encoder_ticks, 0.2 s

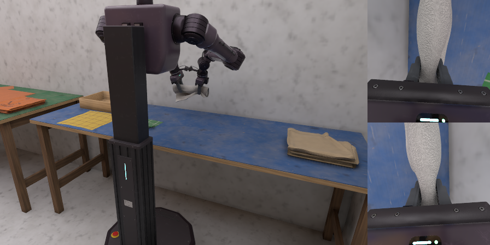R joints 59 26 -65 77 -67 -32 30, 595 -66 192, 32 21 -93, 95 0 32, 26. L joints 57 27 -63 77 -68 -32 29, 595 70 192, 31 -21 -93, -95 0 -32, 27. Torso joints 879. Base. Camera -956 -628 576, 86 38 -35, 40 -92 0
2714,2345,1306,2927,1284,1686,2393,26,2699,2350,1330,2929,1278,1678,2382,27,879,0,0,2048

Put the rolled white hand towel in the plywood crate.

2715,2344,1306,2927,1284,1684,2394,25,2699,2351,1331,2930,1278,1679,2381,27,879,-2,51,2048
